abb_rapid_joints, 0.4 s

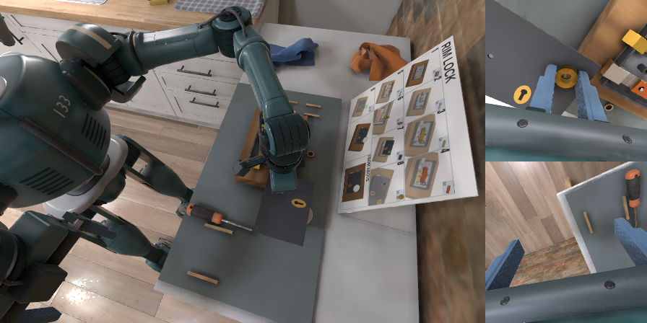R joints 110 41 -70 116 -61 111 -97, 330 -145 296, 0 1 -100, 0 100 1, 110. L joints 97 35 -94 85 -85 92 -102, 523 175 128, 0 1 -100, -47 88 1, 25. Torso joints 381. Base. Camera 577 -42 656, -27 39 -88, 89 44 -7
T_ROB_R: MoveAbsJ [109.5,41.2,-70.0,116.1,-60.5,110.8,-96.8], vmax, fine, tool0;
T_ROB_R: g_MoveTo 110.0;
T_ROB_L: MoveAbsJ [97.3,34.8,-93.7,84.9,-84.6,91.5,-102.2], vmax, fine, tool0;
T_ROB_L: g_MoveTo 24.5;
Set_torso [381.4];
Set_base [0.0,0.0,0.0];

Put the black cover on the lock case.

T_ROB_R: MoveAbsJ [109.6,41.2,-69.9,116.2,-60.5,110.9,-96.7], vmax, fine, tool0;
T_ROB_L: MoveAbsJ [97.5,53.7,-93.2,100.0,-85.3,92.5,-105.2], vmax, fine, tool0;
T_ROB_L: g_MoveTo 0.0;
Set_base [-0.2,-0.1,0.0];
